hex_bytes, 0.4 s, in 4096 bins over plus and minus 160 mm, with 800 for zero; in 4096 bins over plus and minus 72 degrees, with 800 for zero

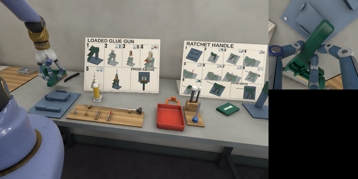R -399 341 691, 2 100 5, -100 2 -8, 26, tips 0 -28 147, 13 11 143, -13 11 143. Base. Camera 443, 1 50 86, 100 -2 0

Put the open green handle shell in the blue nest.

C0D68886B8177DA7FEECD8008107EF80E8028067F17FB801800800800
